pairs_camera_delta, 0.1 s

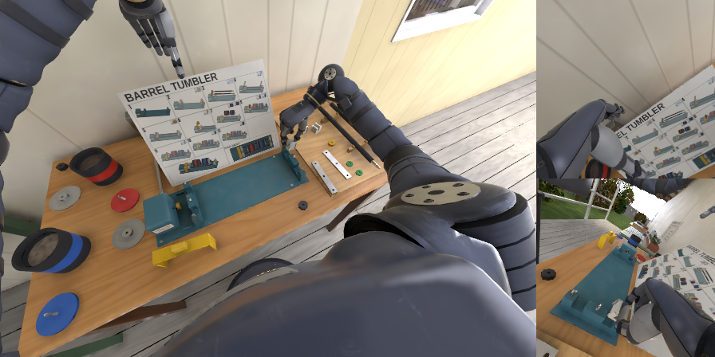R 72 -125 616, -12 67 73, -89 25 -37, 12, tips 16 28 124, 16 64 125, 7 45 62, -11 43 56, -22 42 51. L -215 -274 413, 0 52 85, 43 77 -47, 96, tips 15 12 123, 21 -106 124, 4 -106 125, -13 -107 122, -28 -104 102. Base. Camera 1387, 0 -52 -85

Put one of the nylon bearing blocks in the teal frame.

R: position x=-1 y=+2 z=+7 rotation rx=+0.0 ry=-0.3 rz=-0.4 grip=-12 thumb thumb_x=+2 thumb_y=+16 thumb_z=-5 index index_x=+1 index_y=-15 index_z=-5 middle middle_x=+0 middle_y=+0 middle_z=+0 ring ring_x=+0 ring_y=+0 ring_z=+0 little little_x=+0 little_y=+0 little_z=+0 | L: position x=+0 y=+0 z=-1 | base forward=+0 left=+0 turn_left=+0.0
